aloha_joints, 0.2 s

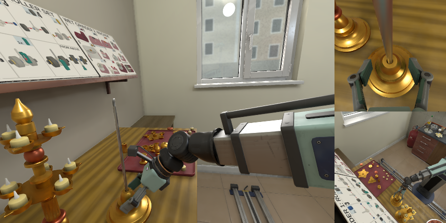R joints 29 73 59 24 45 -41 115, 673 -220 53, 73 13 -67, 17 -98 0, 73. Torso joints 694. Camera 474 121 403, 19 -95 -25, -98 -18 -6
[0.501, 1.276, 0.059, 0.024, 0.779, -0.722, 2.013, 0.76, 0.694]

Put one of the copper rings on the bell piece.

[0.540, 1.296, 0.049, 0.014, 0.785, -0.769, 1.985, 0.76, 0.694]
